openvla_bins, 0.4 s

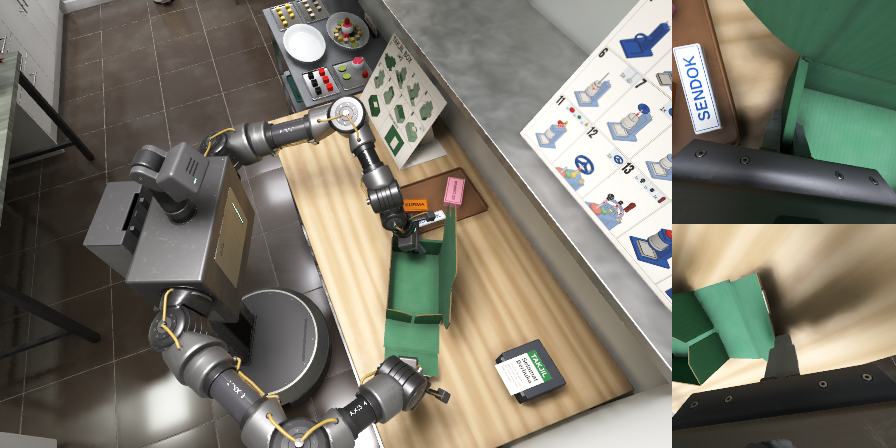R 182 401 1072, 13 26 96, -10 96 -25, 0. L 270 75 1289, 54 50 68, -13 85 -52, 9. Base. Camera 1183, -9 -53 -84

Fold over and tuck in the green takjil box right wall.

131 98 133 143 130 126 93 128 128 128 128 128 128 16 128 128 128
